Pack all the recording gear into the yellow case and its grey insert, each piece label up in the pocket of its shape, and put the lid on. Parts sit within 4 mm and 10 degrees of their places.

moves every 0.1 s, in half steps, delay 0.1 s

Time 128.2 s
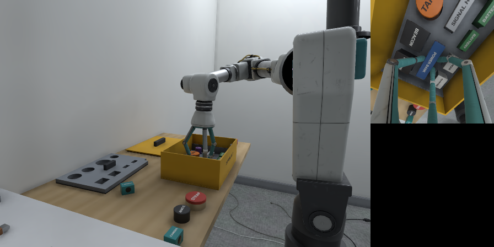C511 R514576442498600500592502460031t500472699i517510698m486510698e574484506

R500498498t500510497i499494499m503492498
Rt500504499i500498499m501497499
Rt500499500i501500500m499500500
Rt500499500i502500500m499500500
Rt500498500i502500500m498500500
Rt500498500i503501500m497501500
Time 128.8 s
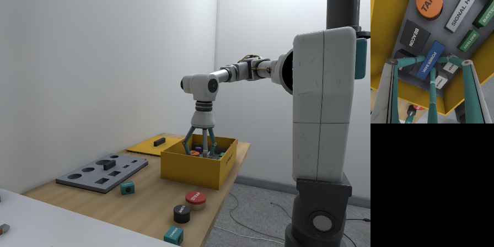C511 R514576442498600500592502461033t500470699i517511698m485511698e574484506

Rt500495500i507503500m493503500
Rt500497500i509504501m488505501
Rt500499500m491503501
Rt500503500i503501501
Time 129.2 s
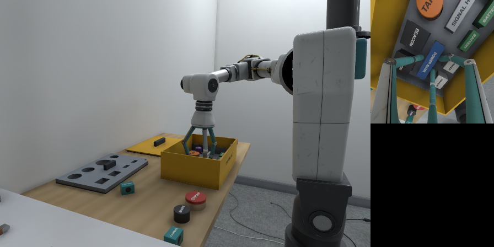C511 R513576442498600500592502461046t500466699i524514698m478514699e574484506

R502496496
R502490496
R500478498
R494450497
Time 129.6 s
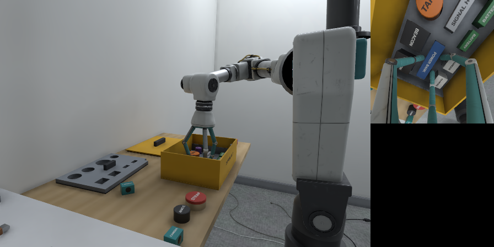C511 R514576442498600500592502461050t500469699i527515699m473516699e574484506

R484422498
R458402499
R426400500t500503500i498499500m502499500e457454489
R393420500t500505500i496498500m504497500e430456482
